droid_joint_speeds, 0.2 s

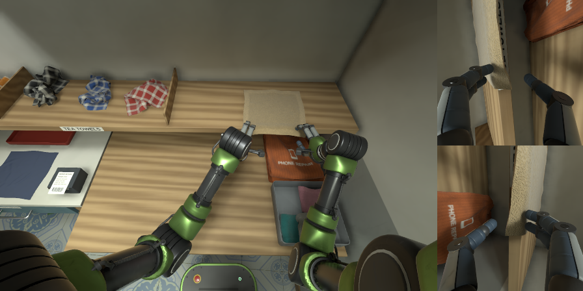R joints 21 5 121 13 -106 -28, 591 -322 348, 87 18 -46, 45 10 89, 47, tips 0 -31 146, 12 32 147, -12 33 147. L joints -37 16 106 -5 -99 12, 593 -116 345, 82 -35 -46, -42 18 -89, 57, tips 0 33 146, 12 -35 147, -12 -48 146. Torso joints 772. Base. Head 0 54. Camera 106 -2 968, 58 0 -81, 0 -100 0

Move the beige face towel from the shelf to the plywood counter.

[0.00, 0.04, 0.01, 0.00, -0.04, 0.01, 0.70, 0.000, 0.020, 0.000, 0.000, -0.014, 0.000, 0.000, -0.014, 0.000, 0.00, 0.03, -0.01, 0.00, -0.02, 0.00, 0.60, 0.000, -0.019, -0.005, 0.000, 0.014, -0.005, 0.000, 0.000, 0.000, 0.000, 0.000, 0.000, 0.00, 0.00, 0.00]
